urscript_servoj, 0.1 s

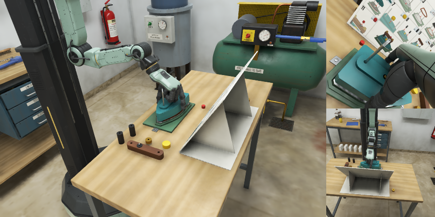R joints 13 -9 112 -6 -66 4, 509 -105 874, -1 -6 -100, 95 -31 1, 72, tips 20 -6 149, 19 116 150, 8 54 76, -14 52 67. Torso joints 758. Base. Camera 693 -1002 1433, -20 82 -54, 98 20 -7
servoj([0.2278, -0.1530, 1.9501, -0.1124, -1.1515, 0.0776])
rq_move(95)
set_thumb([0.020, -0.006, 0.149])
set_index([0.019, 0.116, 0.150])
set_middle([0.008, 0.054, 0.076])
set_ring([-0.014, 0.052, 0.067])
set_torso([0.758])
set_base([0.000, 0.000, 0.0000])

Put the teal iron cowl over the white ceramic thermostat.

servoj([0.2264, -0.1502, 1.9494, -0.1128, -1.1565, 0.0787])
rq_move(97)
set_base([0.000, 0.000, -0.0003])
